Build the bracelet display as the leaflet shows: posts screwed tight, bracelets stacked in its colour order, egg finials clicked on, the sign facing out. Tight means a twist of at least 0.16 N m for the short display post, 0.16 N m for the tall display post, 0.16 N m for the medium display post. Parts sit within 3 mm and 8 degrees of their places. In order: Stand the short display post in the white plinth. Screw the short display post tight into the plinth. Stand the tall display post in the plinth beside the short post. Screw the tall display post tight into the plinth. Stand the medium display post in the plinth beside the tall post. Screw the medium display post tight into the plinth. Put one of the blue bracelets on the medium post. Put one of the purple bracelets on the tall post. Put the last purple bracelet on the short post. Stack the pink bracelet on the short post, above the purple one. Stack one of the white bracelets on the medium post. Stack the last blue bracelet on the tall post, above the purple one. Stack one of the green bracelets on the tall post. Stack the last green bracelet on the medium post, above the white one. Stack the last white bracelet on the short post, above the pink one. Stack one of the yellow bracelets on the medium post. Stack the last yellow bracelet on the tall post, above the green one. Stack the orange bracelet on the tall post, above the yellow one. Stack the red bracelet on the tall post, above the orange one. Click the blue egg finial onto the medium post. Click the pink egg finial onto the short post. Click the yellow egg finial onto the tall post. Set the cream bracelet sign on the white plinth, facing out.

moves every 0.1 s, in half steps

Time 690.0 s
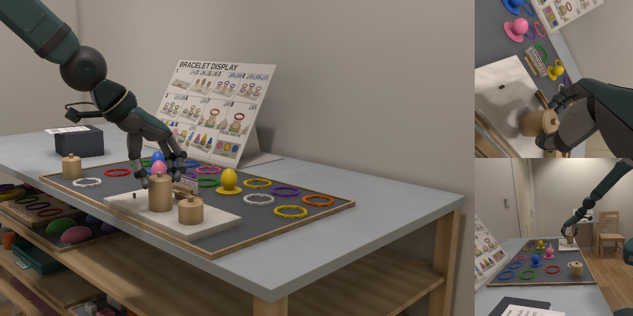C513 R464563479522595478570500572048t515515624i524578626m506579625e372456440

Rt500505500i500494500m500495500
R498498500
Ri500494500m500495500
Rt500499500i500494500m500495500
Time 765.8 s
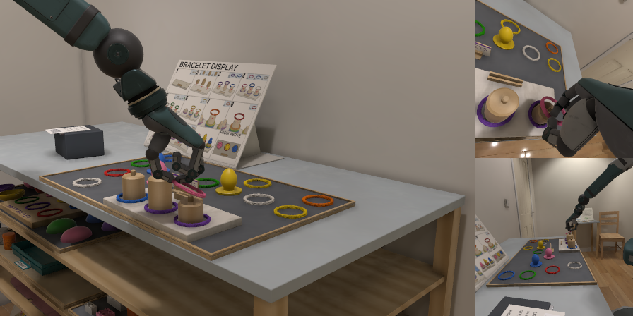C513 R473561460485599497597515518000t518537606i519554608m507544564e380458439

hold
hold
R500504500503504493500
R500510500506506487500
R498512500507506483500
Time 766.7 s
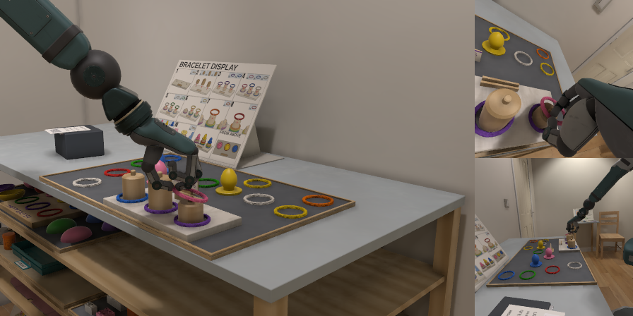C513 R474565460503600506599497511000t518537606i519554608m507544564e378457439

R498516500
R498514500500500500500
R500510500t500502500i500497498
Rt500501500i500499499
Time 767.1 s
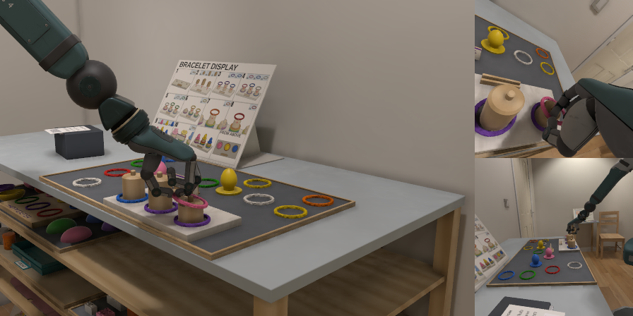C513 R474568461504600507599495510000t518537606i519554608m507544564e379457439

Rt500499500i500501500
Rt500496500i500503500
Rt500494500i500505500
Rt500496500i499507500m500499504
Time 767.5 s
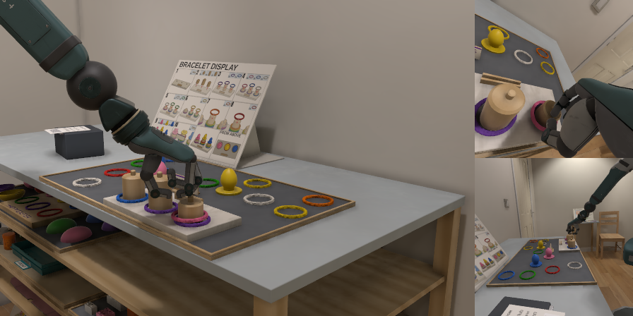C513 R474568461504600506599495510002t518534606i519557608m507544564e380457439

Rm500500506
Rm500500506
Rt500500501m500500506
hold
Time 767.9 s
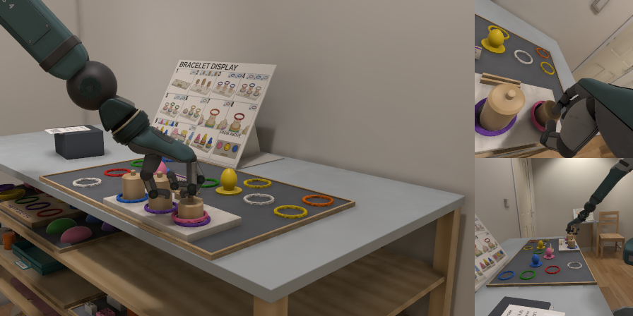C513 R474568461504600506599495510006t518532606i518562608m507543571e380457439

hold
R500486500
R503474504
R515476520498494500500
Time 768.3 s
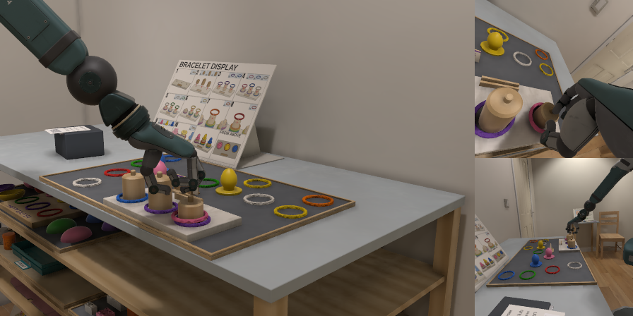C513 R474565461504600507599495510006t518532607i518562608m507543574e378457439

R533488539498490502500
R550502559496486503500
R560512573496482503500
R566520583496482501500
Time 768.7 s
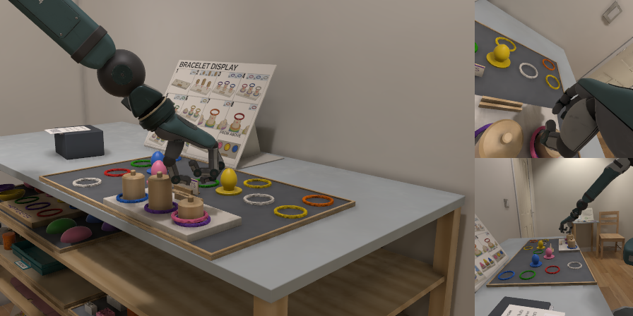C513 R483565472502600504598497521006t518532607i518562608m507543574e388460442

R566526585496482501500
R564530583498484500500
R561534579498486500500
R556536574498486500500
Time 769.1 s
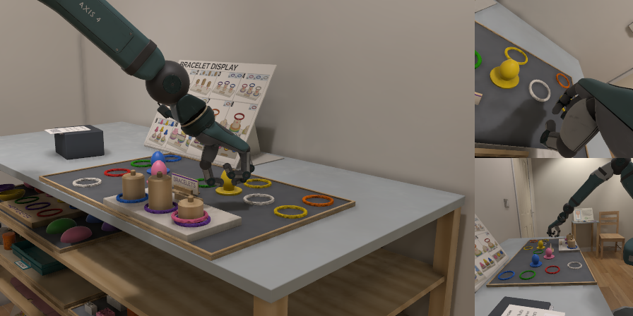C513 R497571489500600502595499533006t518532607i518562608m507543574e404468451

R547536563498488500500
R534534545500492498500
R519528527500496498500
R508516511
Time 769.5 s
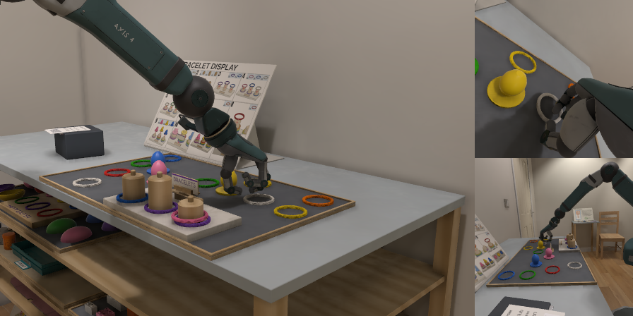C513 R505579499500600500592501538006t518532607i518562608m507543574e413475457

R503504504
hold
hold
R500510500
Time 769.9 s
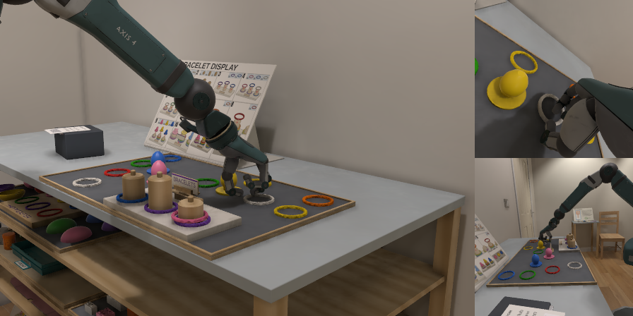C513 R505579500500600500592500539006t518532607i518562608m507543574e414476457

R498520500
R498522500
R500514500
R500508500
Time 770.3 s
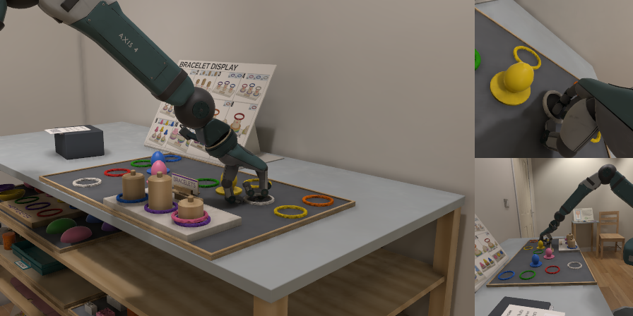C513 R505583500500600500592500539006t518532607i518562608m507543574e415477458

hold
hold
Rt500505500i500495500
hold
hold
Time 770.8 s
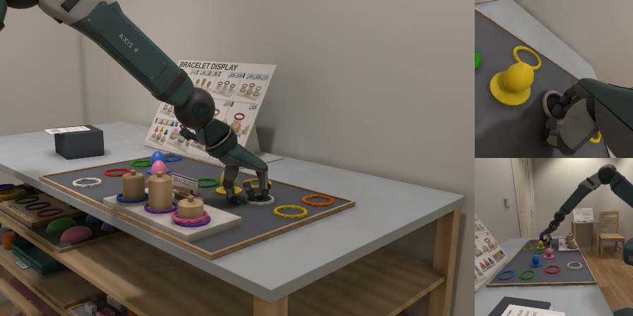C513 R505583500500600500592500539000t518536607i518558608m507543574e415477458

Ri501495500
Ri501495500
Rt500501500i501495500
Rt500498500i500499500
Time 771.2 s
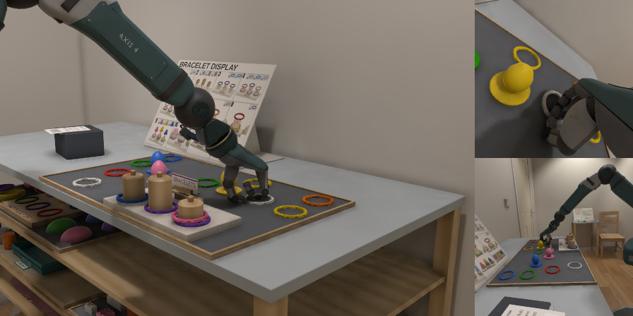C513 R505583500500600500592500538000t518537607i519555608m507543574e415477458

Rt500500498i500499498
R498502498t500502498i500498498m500500497
R500494498
R500486500i500497499m500500497
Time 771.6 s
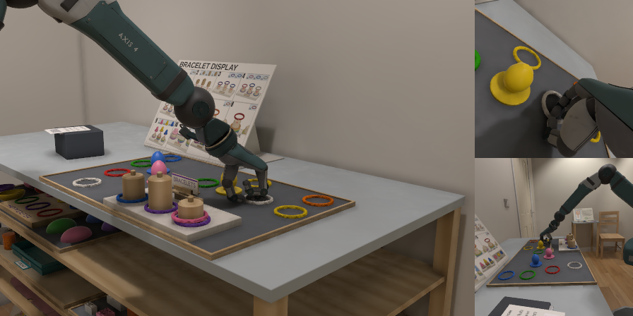C513 R505582500500600500592500539000t518537606i519555607m507543571e415477458

R500478500m500500497
R498472500m500500497
R488470498m500500497
R475470496498498502500t500503499m500500497
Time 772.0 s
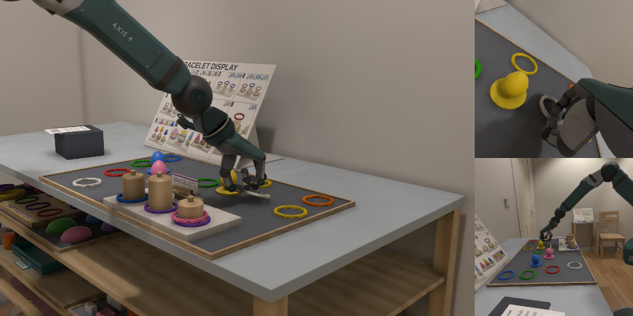C513 R503577499500600500592500539000t518537606i519554607m507543568e412474457

R456468493m500500497
R438466492499496504500i500497499m500501498
R423462490497496507500m500501498
R415462489497496507500
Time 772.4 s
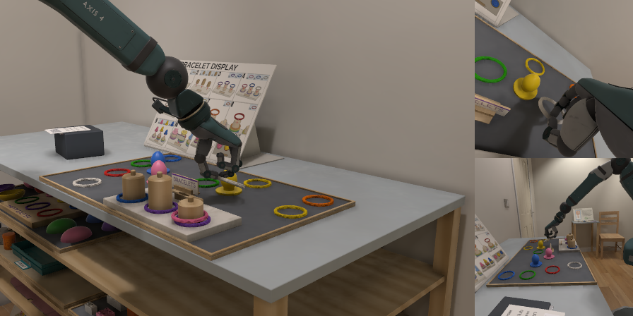C513 R489569497497600499591503541000t518537606i519554608m507544565e402467453

R411466488497494507500i501496498
R409466486497494507500
R409468488497494509500
R409470488495494509500
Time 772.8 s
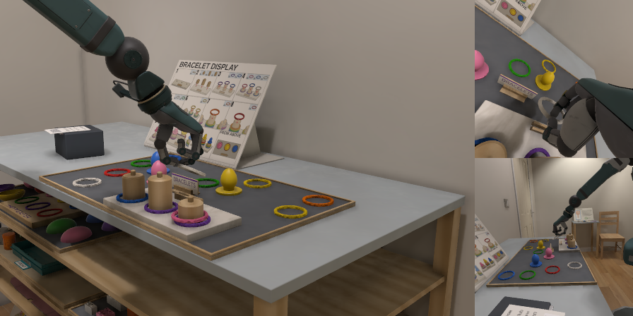C513 R470562494493600496589508545000t518537606i519554608m507544564e385459447

R409474488495492509500
R407476488497492507500
R413482489497492507500
R424488492497492507500
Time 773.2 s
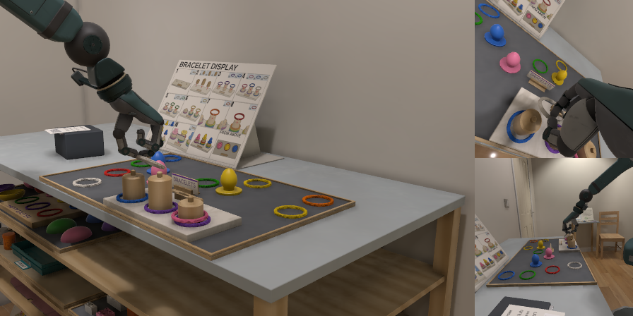C513 R451557491490599493586512550000t518537606i519554608m507544564e370456440

R442500495497494507500
R463508498
R482506501
R494502501
